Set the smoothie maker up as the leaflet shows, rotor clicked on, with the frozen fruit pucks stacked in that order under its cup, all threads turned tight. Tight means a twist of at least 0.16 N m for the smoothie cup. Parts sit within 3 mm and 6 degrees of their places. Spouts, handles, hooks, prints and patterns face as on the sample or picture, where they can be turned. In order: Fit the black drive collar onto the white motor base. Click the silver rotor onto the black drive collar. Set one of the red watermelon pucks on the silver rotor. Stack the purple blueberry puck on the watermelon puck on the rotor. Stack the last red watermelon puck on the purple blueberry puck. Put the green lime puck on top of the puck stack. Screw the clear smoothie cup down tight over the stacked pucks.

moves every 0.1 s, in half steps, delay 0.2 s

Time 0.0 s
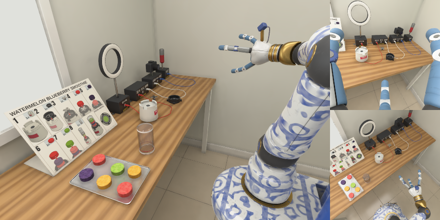C528 R570544444434511574573534560142t500418647i571541647m429541647e575524325

hold
R500494500
R500482500e500482500
R500468500e500464500
R500454500e500456500
R500446500e499458498
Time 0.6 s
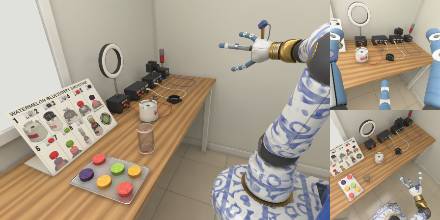C528 R570540444434511574573534560142t500418647i571541647m429541647e575520325

R500450500e500458500
R500458500e500458500
R500460500e500458500
R500458500e500458500
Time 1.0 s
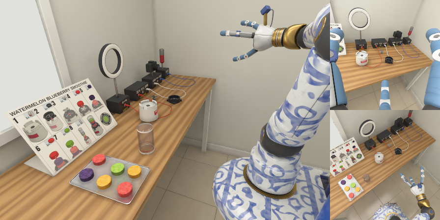C528 R570530444434511574573534560142t500418647i571541647m429541647e575513325

R500466500e501458502
R501480502e503466503
hold
hold
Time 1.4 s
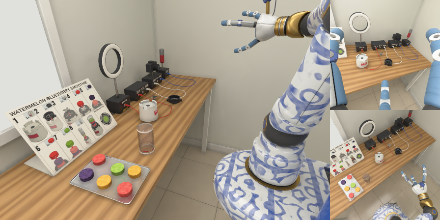C528 R570522444434511574573534560142t500418647i571541647m429541647e575504325

hold
hold
hold
B501498500
B504492500
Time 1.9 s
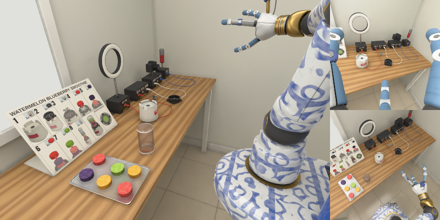C528 R570522444434511574573534560142t500418647i571541647m429541647e575502325

B507483500
B511473500
B515465499
B518458499
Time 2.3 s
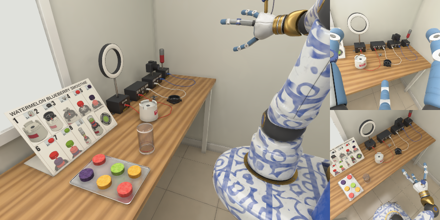C528 R570522449434511574573533560142t500418647i571541647m429541647e575502329

B521451499
R500500503 B523446500
B525443499
B526440499
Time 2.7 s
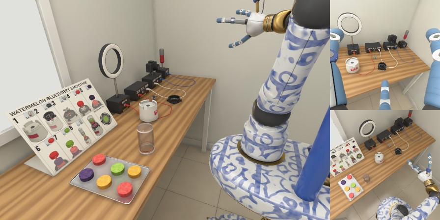C528 R571522471434511575573534559142t500418647i571541647m429541647e576502349

B527438499
B526438499
B526440499
B525443500
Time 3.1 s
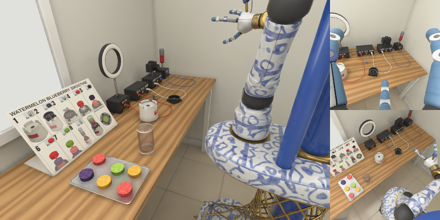C528 R573522504435511575573534559142t500418647i571541647m429541647e578502385

B523447500
B520452499
B517459499
B515466500
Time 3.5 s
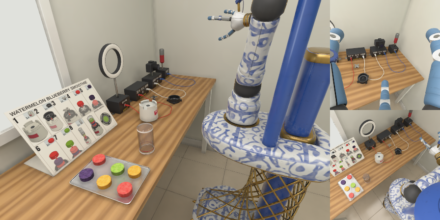C528 R574522530435511575573534559142t500418647i571541647m429541647e579502411

B511475500
B507484500
B503493500
hold
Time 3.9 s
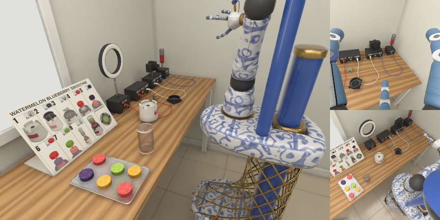C528 R575522542435511575573534559142t500418647i571541647m429541647e579502422

hold
R500488500t500504500i496498500m504498500
R498478504499500496500t500505500
R492482512500498482500i496498500m504498500
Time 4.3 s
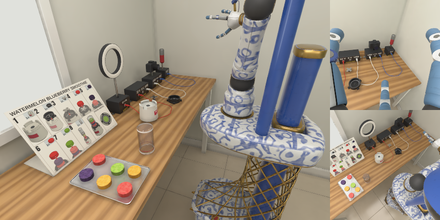C528 R575521543435511575573534559142t500418647i571541647m429541647e580502424

R484496525499496466500t500504500i497498500m503498500
R472516541498492456500t500502501i496497501m504497501
R462534550496490450500t500517504i477487504m523487504
R452552554496486447500t500502500i499500500m501500500
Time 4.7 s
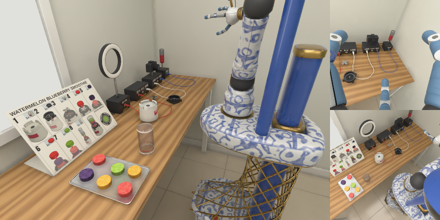C528 R572519547436523573577520561135t500425647i565538647m435538647e579501425

R445566552495484446500t500513501i483490501m517490501
R442578546493482447500t500492497i511506497m489506497
R438588539493478447500t500493498e502486560
R436594530493476450500
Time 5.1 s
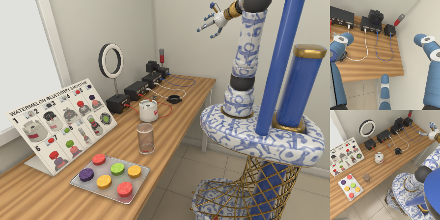C528 R560535559444553563570489571108t500435649i552530649m448530649e582497439

R438596523491476454500
R441600515490474458500
R441602509488474460500
R442602504490474461500
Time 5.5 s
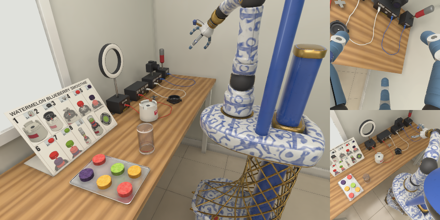C528 R546557564456575550548473584132t500426647i564537647m436537647e584494454

R442602498489472464500
R444602491488472468500
R445602490488472471500
R447604486486472472500
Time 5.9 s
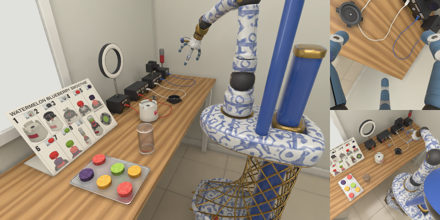C528 R535577564468587537525470592132t500426647i564537647m436537647e587494468

R449604481486472472500
R452602479485472474500
R455602476484472476500
R459600475484472479500e454554581
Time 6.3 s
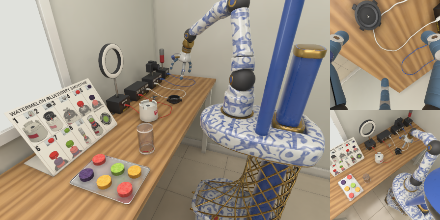C528 R522603559483597519495480598132t500426647i564537647m436537647e583503496

R463590477486474481500e456556571
R471574480485478484500
R480556483487482488500
R488538489491486492500
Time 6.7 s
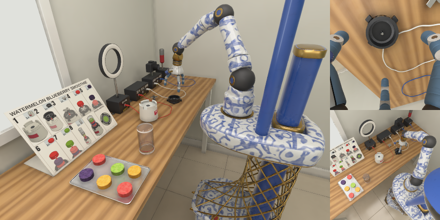C528 R515624553496600505474494596132t500426647i564537647m436537647e573515511

R496522496496490496500
R499510499497496497500
hold
R501498501500500500500
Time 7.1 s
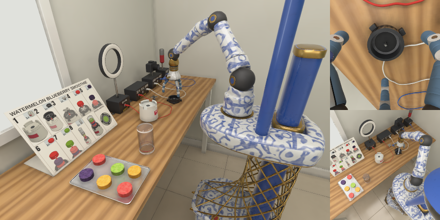C528 R513630552500600500467500594132t500426647i564537647m436537647e569520516

hold
R500502500t500504500i498499500m502499500
R500514503t500510500i493496500m507496500
R501526507t500512500i490495500m510495500
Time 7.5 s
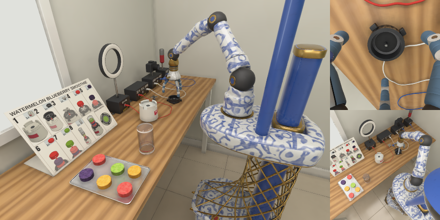C528 R513630552500600500466500594132t500426647i564537647m436537647e569520516

R501536507t500509500i491495500m509495500
R500542503t500505500i491495500m509495500
R500538500t500504500i491494500m509494500
R500528500t500505500i491494500m509494500
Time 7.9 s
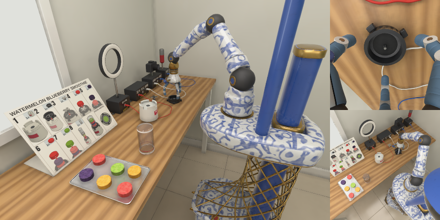C528 R513636553500600500467500594109t500438647i554531647m446531647e568522518

R501514501t500506500i490494500m510494500
Rt500508500i490494500m510494500
Rt500508500i496498500m504498500
Rt500508500i501501500m500501500
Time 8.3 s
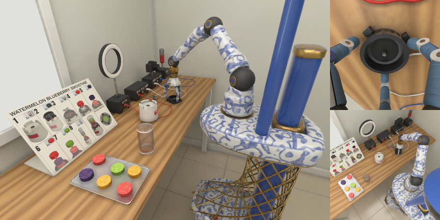C528 R513641553500600500467500594085t500446647i542524647m458524647e566526520

Rt500499500i494498499m506498499
Rt500504500i485491497m515491497
Rt500511498i476486494m523486494
Rt500515498m523487494
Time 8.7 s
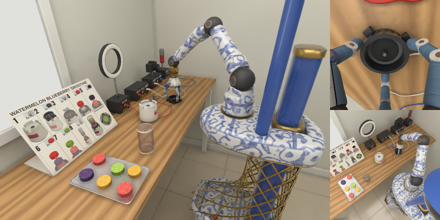C528 R513641553500600500467500594082t500448647i541523647m459523647e566526520

R500496500m522489495
R500486500
R499472499
R498452494
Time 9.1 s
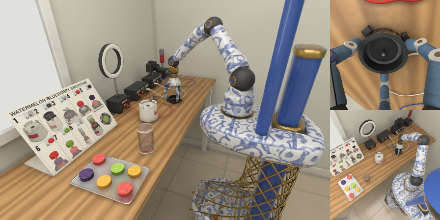C528 R513641553500600500467500594080t500448647i541522646m460522646e566525520

R492434488500502500500e517470477
R480422472500504500500
R469420456500504500500
R457428439500506500500
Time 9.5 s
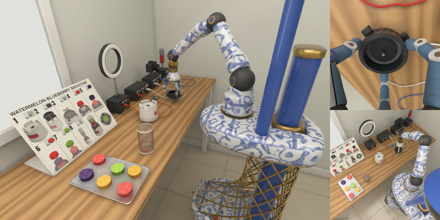C528 R512629551500600500468500595080t500448647i541522646m460522646e568521516

R450438432500506500500
R446448427500506500500
R445458423499506499500
R442464420499506499500e478490472
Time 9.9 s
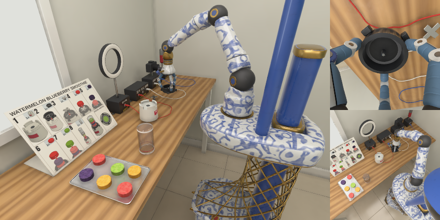C528 R501613536500600501472499596080t500448647i541522646m460522646e566511504

R441468419499506501500
R442474420499506501500
R440478417500506500500
R440486417500506500500
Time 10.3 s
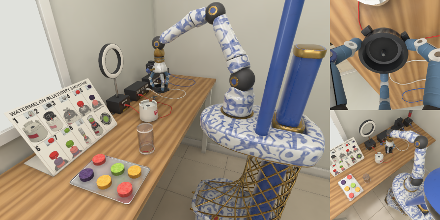C528 R490607520500600500476500597080t500448647i541522646m460522646e562510499

R444492422499506501500
R451506433499506501500m523490495
R463518450500506500500
R482524473e481512503
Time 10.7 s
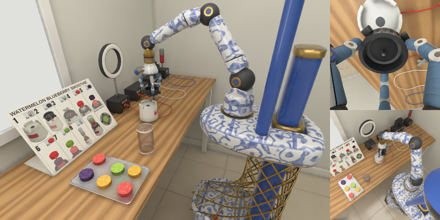C528 R477604502500600500481500598080t500448647i541522646m460522646e553510493

R496522493
R501512501
hold
hold
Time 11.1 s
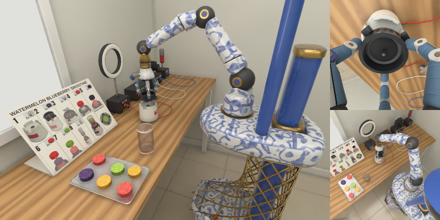C528 R474609497501600500483500599080t500448647i541522646m460522646e548513493

hold
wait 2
R496504496506502495500
R492512491511502488500
R491518492509500486500
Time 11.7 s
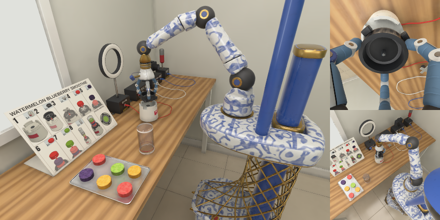C528 R474609497501600500483500599080t500448647i541522646m460522646e548513493

R495522494508500491500
R500520497
R499514499
R499508499
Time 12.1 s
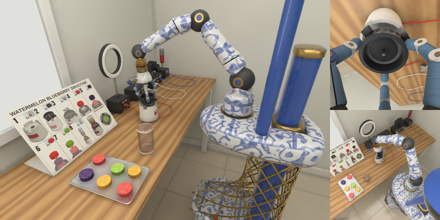C528 R473613496509599507483495598080t500448647i541522646m460522646e541517490

R497506497
R499506499496500504500
R503510503492500509500
R504514504491500511500
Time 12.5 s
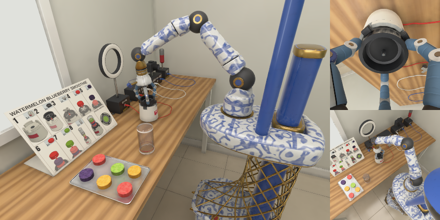C528 R472616495509599507484495598080t500448646i541522646m460522646e541518491

R503516503492500509500
R503514503494500508500
R501510501
R501506501497500503500
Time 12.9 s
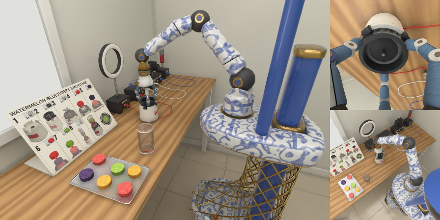C528 R473619496502600501484499599080t500448646i540522646m460522646e544517494

R500502500
R500500500
hold
Rt500511499i484491497m517492497
